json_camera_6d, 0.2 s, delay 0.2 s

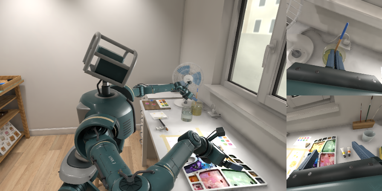R 324 238 722, 81 40 43, 31 33 -89, 110. L 423 33 1519, 76 47 45, 32 34 -89, 4. Base. Camera 675, 2 -94 -34
{"right": {"position": [0.324, 0.238, 0.722], "rotation": [0.497, -0.855, -0.149, 0.310, 0.335, -0.890], "gripper": 0.110}, "left": {"position": [0.423, 0.033, 1.519], "rotation": [0.571, -0.814, -0.105, 0.316, 0.336, -0.887], "gripper": 0.004}, "base": [0.000, 0.000, 0.000]}

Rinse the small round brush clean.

{"right": {"position": [0.324, 0.239, 0.722], "rotation": [0.497, -0.855, -0.149, 0.310, 0.335, -0.890], "gripper": 0.110}, "left": {"position": [0.445, 0.031, 1.526], "rotation": [0.573, -0.813, -0.103, 0.315, 0.334, -0.888], "gripper": 0.000}, "base": [0.000, 0.000, 0.000]}
